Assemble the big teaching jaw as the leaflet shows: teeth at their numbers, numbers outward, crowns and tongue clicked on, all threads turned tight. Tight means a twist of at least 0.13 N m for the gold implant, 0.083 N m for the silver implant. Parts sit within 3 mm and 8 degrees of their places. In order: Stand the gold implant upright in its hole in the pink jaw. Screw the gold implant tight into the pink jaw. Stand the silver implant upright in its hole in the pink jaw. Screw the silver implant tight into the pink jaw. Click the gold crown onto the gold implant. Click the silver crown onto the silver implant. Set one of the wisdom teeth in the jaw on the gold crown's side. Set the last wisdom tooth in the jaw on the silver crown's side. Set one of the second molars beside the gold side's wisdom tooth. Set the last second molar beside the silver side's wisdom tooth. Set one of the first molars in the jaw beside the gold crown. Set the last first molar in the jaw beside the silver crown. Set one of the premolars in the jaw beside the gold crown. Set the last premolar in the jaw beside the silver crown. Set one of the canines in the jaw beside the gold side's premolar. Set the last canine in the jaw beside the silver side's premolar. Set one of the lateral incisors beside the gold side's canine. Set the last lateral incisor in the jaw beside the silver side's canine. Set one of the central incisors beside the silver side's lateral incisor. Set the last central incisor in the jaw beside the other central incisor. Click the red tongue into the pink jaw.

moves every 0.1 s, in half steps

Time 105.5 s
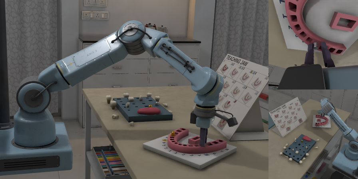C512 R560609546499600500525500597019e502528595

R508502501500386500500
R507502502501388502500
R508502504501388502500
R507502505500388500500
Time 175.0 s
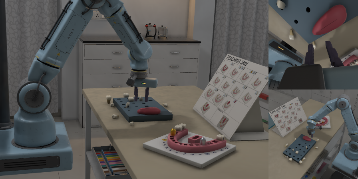C512 R504598641499600502599502490031e462492599

R442496596500480500500
R441496597500480500500
R440498596500480500500
R441496594500480500500
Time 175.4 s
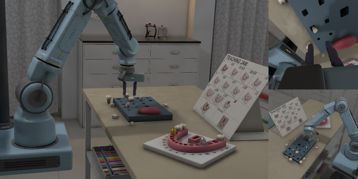C512 R491598662498600501600501505031e459493608

R441496597500480500500
R441496597502480499500
R441496594502480499500
R443496593500480500500
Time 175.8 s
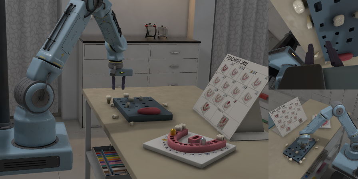C512 R478596683499600501598501521031e457496619

R447502586500482500500
R454508576500486500500
R464512557500488500500
R477518538502492499500
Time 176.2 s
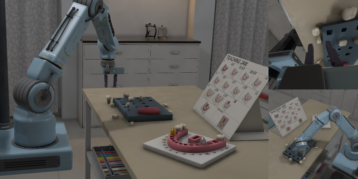C512 R469598697499600501595501531031e456501630

R489516518
R495514507500498500500
Re511506501
hold
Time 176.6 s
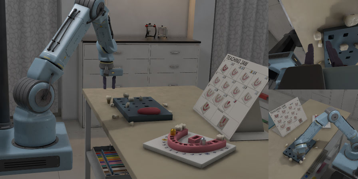C512 R468601699499600501595500532031e457503633

hold
hold
hold
hold
R500506500
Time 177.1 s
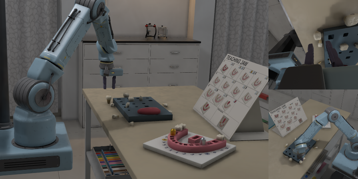C512 R468601699499600501595500532031e457503633

R500512500500502500500
R500520500
R499526498498502501500
R500530500498502501500
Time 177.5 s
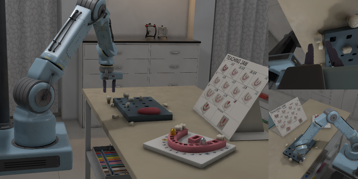C512 R468606699499600500595501531031e458504634

R500530500
R497528500
R498524501
R500518500
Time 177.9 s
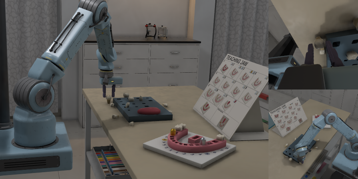C512 R468612699499600500595501530031e460507637

R502512499
R502504499
R503502500
R503500500500502500491
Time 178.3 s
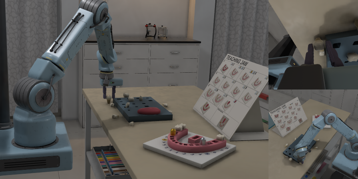C512 R468613699499600500595501530031e460508638

hold
R501498502
R501500502500500500495
R500500500
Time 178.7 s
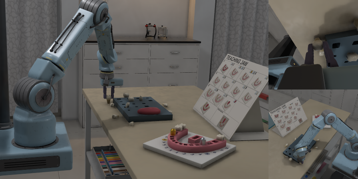C512 R468613699499600500596501529024e460508638

hold
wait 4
R500492500
R500482500
R500468500
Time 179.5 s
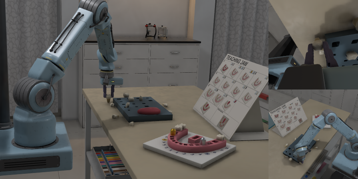C512 R468611699499600500596501529024e460507637

R503454497
R508442491500502500500
R516434479500504500500
R527444461498508501500
